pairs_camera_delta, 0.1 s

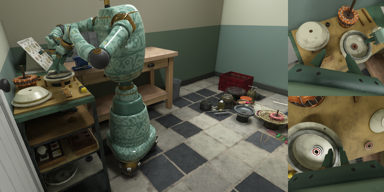R -604 -177 1245, -2 91 42, -46 -38 80, 21. L -496 -186 1028, -54 74 41, 9 -43 90, 64. Base. Camera 1237, -5 -91 -42

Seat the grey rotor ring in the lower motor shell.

R: position x=+0 y=-4 z=-1 rotation rx=-0.3 ry=+0.5 rz=-1.0 | L: position x=-21 y=+13 z=+37 rotation rx=-0.1 ry=-1.3 rz=-0.7 grip=-40 | base forward=+0 left=+0 turn_left=+0.0
